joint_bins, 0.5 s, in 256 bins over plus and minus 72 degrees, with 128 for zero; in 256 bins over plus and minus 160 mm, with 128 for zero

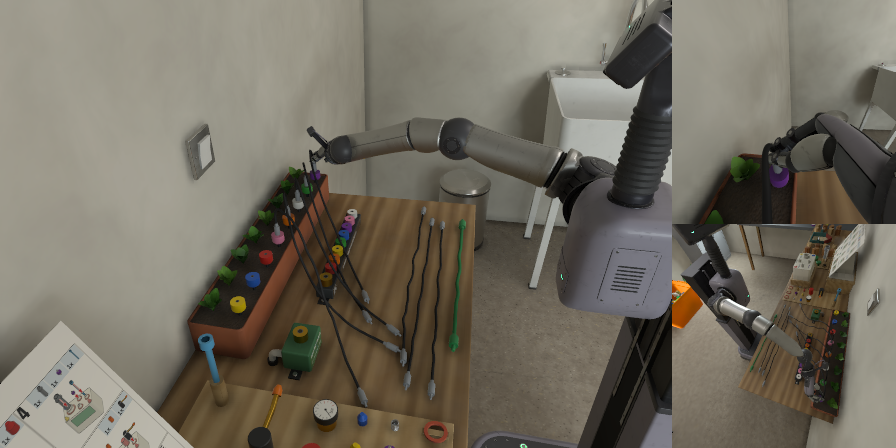R joints 107 16 -2 37 108 39 -27, 724 -441 160, 76 -19 -62, -24 -97 1, 0, tips 14 32 106, 20 43 106, 6 46 105, -8 35 50. Torso joints 731. Base. Camera 325 809 808, 22 -80 -56, -97 -24 -5

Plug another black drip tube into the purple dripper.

123 128 130 121 129 129 125 0 128 130 127 128 127 128 128 127 128 128 128 128 128 128 128 128
